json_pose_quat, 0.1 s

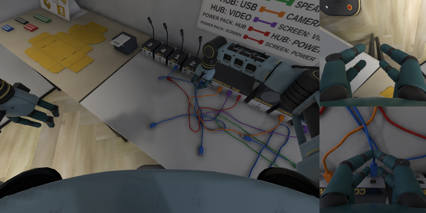R 555 -213 39, 1 -2 -100, 56 83 -1, 0, tips 19 -4 131, 19 8 132, -19 14 131, -19 -11 131. L 287 368 191, 0 0 -100, 0 100 0, 27, tips 18 22 131, 19 -21 131, -19 -21 131, -19 21 131. Base. Head 0 60. Camera 119 1 567, 50 0 -87, 0 -100 0
{"right": {"position": [0.555, -0.213, 0.039], "rotation": [0.009, 0.293, 0.956, -0.007], "gripper": 0.000, "thumb": [0.019, -0.004, 0.131], "index": [0.019, 0.008, 0.132], "middle": [-0.019, 0.014, 0.131], "ring": [-0.019, -0.011, 0.131]}, "left": {"position": [0.287, 0.368, 0.191], "rotation": [0.001, 0.000, -1.000, 0.000], "gripper": 0.027, "thumb": [0.018, 0.022, 0.131], "index": [0.019, -0.021, 0.131], "middle": [-0.019, -0.021, 0.131], "ring": [-0.019, 0.021, 0.131]}, "base": [0.000, 0.000, 0.000], "head": [-0.001, 1.049]}

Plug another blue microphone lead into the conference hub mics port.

{"right": {"position": [0.560, -0.217, 0.039], "rotation": [0.013, 0.293, 0.956, -0.006], "thumb": [0.018, 0.029, 0.106], "index": [0.019, -0.037, 0.090], "middle": [-0.019, -0.031, 0.094], "ring": [-0.019, 0.033, 0.092]}, "left": {"middle": [-0.019, -0.022, 0.131], "ring": [-0.019, 0.022, 0.131]}, "head": [-0.001, 1.047]}
